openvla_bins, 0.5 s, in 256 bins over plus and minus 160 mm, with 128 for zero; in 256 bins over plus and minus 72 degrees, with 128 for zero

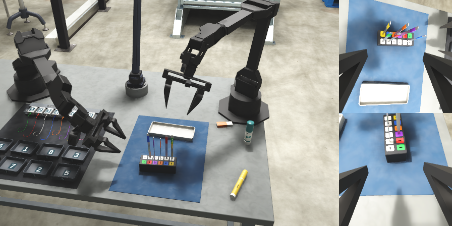R -161 99 1066, 75 59 30, -13 58 -81, 66. L 26 -16 1024, -30 93 21, -95 -29 -5, 66. Camera 801, 0 -81 -59

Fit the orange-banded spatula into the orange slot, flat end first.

127 127 128 128 128 128 253 130 127 129 127 127 129 253
